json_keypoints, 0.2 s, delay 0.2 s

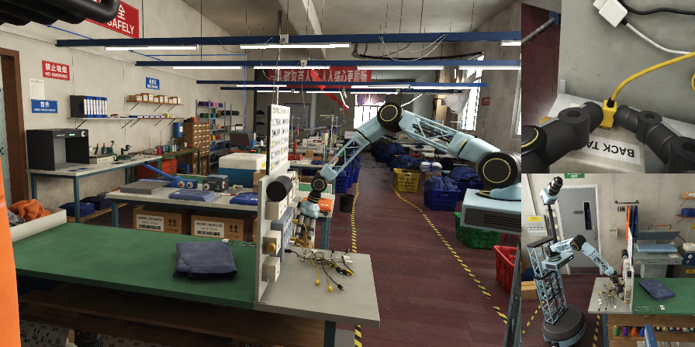R 895 -52 111, 29 8 -95, -47 88 -7, 9, tips 0 -17 175, 30 94 177, 0 15 177, -30 107 171. Base. Camera 139 1655 702, 50 -85 -15, -86 -51 3
{"arm": {"points": [860.2, -60.9, 226.0, 901.5, -64.4, 112.5, 887.8, -39.2, 110.4], "thumb": [0.0, -16.9, 175.4], "index": [30.3, 94.0, 176.7], "middle": [0.0, 15.2, 176.8], "ring": [-30.3, 107.3, 170.8]}, "base": [0.0, 0.0, 0.000]}

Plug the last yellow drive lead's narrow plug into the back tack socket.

{"arm": {"points": [867.7, -58.0, 226.0, 907.3, -57.6, 112.3, 897.7, -40.1, 110.8], "thumb": [0.0, 2.5, 166.1], "index": [30.3, 95.0, 175.8], "middle": [0.0, -14.1, 161.5], "ring": [-30.3, 107.6, 170.7]}, "base": [0.1, 0.0, 0.000]}
